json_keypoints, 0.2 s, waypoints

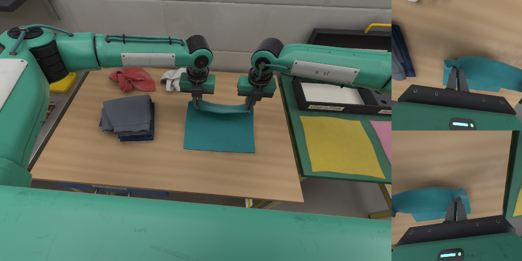R 579 -148 919, 0 0 -100, 0 -100 0, 4. L 582 39 916, 1 0 -100, 0 -100 0, 5. Base. Head 5 57. Camera 126 6 1438, 54 5 -84, 9 -100 0
{"right": {"points": [578.8, -148.7, 1039.4, 578.8, -136.2, 919.5, 578.9, -160.5, 919.4]}, "left": {"points": [581.4, 39.1, 1036.0, 582.0, 27.1, 915.9, 582.0, 51.8, 916.0]}, "base": [0.0, 0.0, 0.000], "head": [0.086, 0.996]}

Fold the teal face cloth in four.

{"right": {"points": [580.9, -149.0, 1025.4, 580.8, -138.6, 905.5, 581.0, -158.6, 905.4]}, "left": {"points": [582.6, 38.8, 1023.0, 583.2, 28.1, 903.1, 583.2, 48.1, 903.0]}, "base": [0.0, 0.1, 0.000]}
